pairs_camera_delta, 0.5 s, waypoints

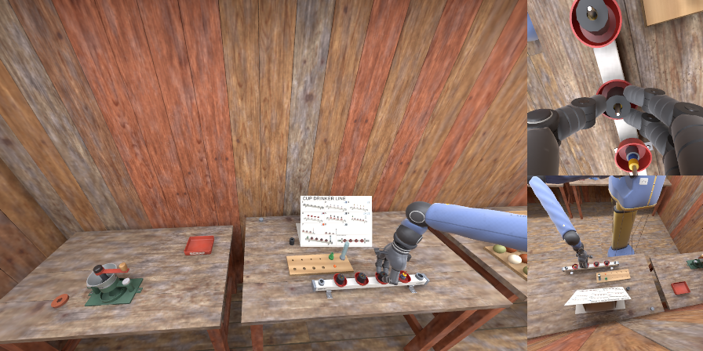R 548 451 800, -2 87 49, 26 -47 84, 18, tips 0 -20 176, 15 19 177, -15 21 178. Base. Camera 887, -1 -87 -50

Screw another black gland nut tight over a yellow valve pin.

position x=+4 y=-2 z=-2 rotation rx=-0.1 ry=-15.9 rz=-9.2 grip=+7 thumb thumb_x=+0 thumb_y=-4 thumb_z=+0 index index_x=+0 index_y=+4 index_z=+0 middle middle_x=+0 middle_y=+4 middle_z=+0 | base forward=+0 left=+0 turn_left=+0.0
